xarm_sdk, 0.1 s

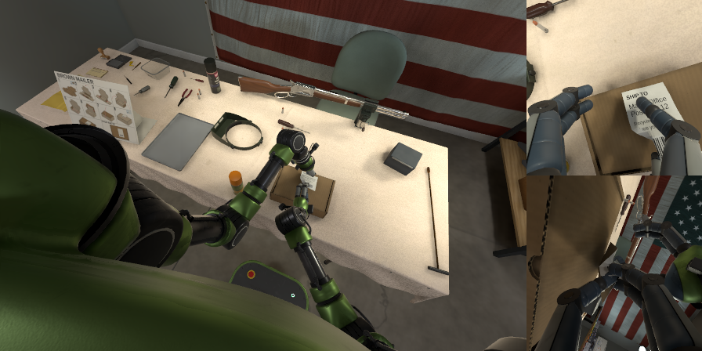R 512 24 869, 96 11 -26, 19 44 88, 0, tips 0 -5 143, 12 1 145, -12 2 145. L 603 70 870, 40 5 -92, -33 -92 -20, 60, tips 0 40 145, 12 -38 146, -12 -37 146. Base. Head 24 60. Camera 94 27 1627, 45 20 -87, 41 -91 0
right.set_servo_cartesian([512.0, 24.0, 869.4, 106.6, 23.9, 103.5])
right.set_gripper_position(0)
right.move_thumb(0.0, -4.6, 143.1)
right.move_index(11.5, 0.6, 145.1)
right.move_middle(-11.5, 1.7, 145.0)
left.set_servo_cartesian([602.5, 70.2, 869.9, -167.9, -20.5, -24.2])
left.set_gripper_position(406)
left.move_thumb(0.0, 39.8, 145.0)
left.move_index(11.5, -37.8, 146.4)
left.move_middle(-11.5, -37.4, 146.2)
base.move(0.0, 0.0, 0.0)
head.move(24.1, 60.0)

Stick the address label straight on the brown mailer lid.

right.set_servo_cartesian([512.2, 23.9, 869.5, 106.6, 23.8, 103.5])
right.move_thumb(0.0, 5.5, 138.1)
right.move_index(11.5, -9.1, 139.9)
right.move_middle(-11.5, -13.1, 137.1)
left.set_servo_cartesian([604.6, 62.6, 868.6, -168.8, -20.3, -25.3])
left.set_gripper_position(407)
left.move_thumb(0.0, 39.9, 145.4)
left.move_index(11.5, -37.3, 146.4)
left.move_middle(-11.5, -37.1, 146.3)
base.move(0.0, -0.1, 0.0)
head.move(23.9, 60.0)
